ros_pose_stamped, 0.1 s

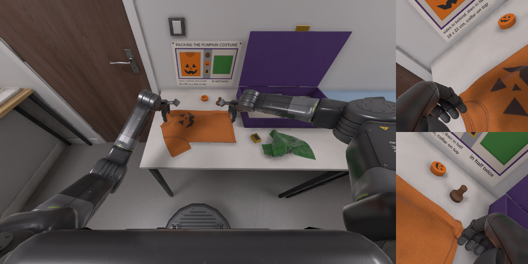R 590 -189 885, 0 0 -100, 100 -1 0, 49, tips 14 15 124, 21 79 125, 4 79 125, -13 79 122, -28 81 109. L 596 175 884, 0 0 -100, -100 0 0, 49, tips 15 -15 124, 21 -79 125, 4 -79 125, -12 -80 122, -28 -81 110. Base. Head 0 52. Camera 75 -1 1421, 60 0 -80, 0 -100 0
right_pose: {position: {x: 0.5899, y: -0.1890, z: 0.8850}, orientation: {x: -0.709, y: -0.705, z: 0.002, w: 0.000}}
right_gripper: {position: 0.0493}
right_thumb: {thumb_x: 0.0145, thumb_y: 0.0147, thumb_z: 0.1243}
right_index: {index_x: 0.0211, index_y: 0.0788, index_z: 0.1252}
right_middle: {middle_x: 0.0039, middle_y: 0.0791, middle_z: 0.1252}
right_ring: {ring_x: -0.0128, ring_y: 0.0794, ring_z: 0.1215}
right_little: {little_x: -0.0278, little_y: 0.0813, little_z: 0.1095}
left_pose: {position: {x: 0.5962, y: 0.1750, z: 0.8844}, orientation: {x: -0.705, y: 0.709, z: -0.001, w: 0.001}}
left_gripper: {position: 0.0494}
left_thumb: {thumb_x: 0.0148, thumb_y: -0.0146, thumb_z: 0.1241}
left_index: {index_x: 0.0214, index_y: -0.0791, index_z: 0.1250}
left_middle: {middle_x: 0.0037, middle_y: -0.0790, middle_z: 0.1253}
left_ring: {ring_x: -0.0124, ring_y: -0.0798, ring_z: 0.1217}
left_little: {little_x: -0.0280, little_y: -0.0812, little_z: 0.1096}
base: {forward: 0.0000, left: 0.0000, turn_left: 0.000}
head: {pan: -0.001, tilt: 0.906}

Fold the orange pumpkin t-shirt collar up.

right_pose: {position: {x: 0.5640, y: -0.1890, z: 0.8776}, orientation: {x: -0.709, y: -0.705, z: 0.003, w: 0.002}}
right_gripper: {position: 0.0492}
right_thumb: {thumb_x: 0.0146, thumb_y: 0.0152, thumb_z: 0.1243}
right_index: {index_x: 0.0210, index_y: 0.0782, index_z: 0.1252}
right_middle: {middle_x: 0.0040, middle_y: 0.0790, middle_z: 0.1251}
right_ring: {ring_x: -0.0128, ring_y: 0.0789, ring_z: 0.1216}
right_little: {little_x: -0.0277, little_y: 0.0807, little_z: 0.1094}
left_pose: {position: {x: 0.5703, y: 0.1748, z: 0.8776}, orientation: {x: -0.705, y: 0.709, z: 0.001, w: -0.001}}
left_gripper: {position: 0.0498}
left_thumb: {thumb_x: 0.0149, thumb_y: -0.0150, thumb_z: 0.1241}
left_index: {index_x: 0.0214, index_y: -0.0784, index_z: 0.1250}
left_middle: {middle_x: 0.0038, middle_y: -0.0789, middle_z: 0.1253}
left_ring: {ring_x: -0.0124, ring_y: -0.0800, ring_z: 0.1217}
left_little: {little_x: -0.0280, little_y: -0.0814, little_z: 0.1095}
base: {forward: -0.0001, left: 0.0001, turn_left: 0.000}
head: {pan: 0.001, tilt: 0.906}
